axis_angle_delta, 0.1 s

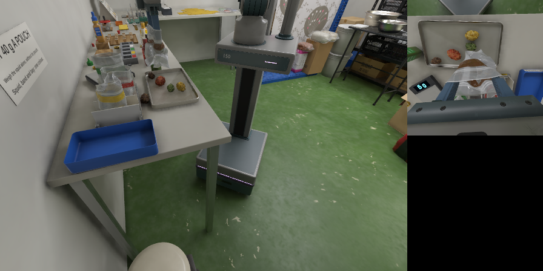R 412 -273 1071, 0 0 -100, 67 74 0, 66. Base. Camera 1029 191 1236, -69 -30 -66, -40 92 0

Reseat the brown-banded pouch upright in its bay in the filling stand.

position: 0.3 -0.3 0.1; rotation: 0.00 0.00 1.00 10.5; gripper: 6.7
base: 0.0 0.0 0.0
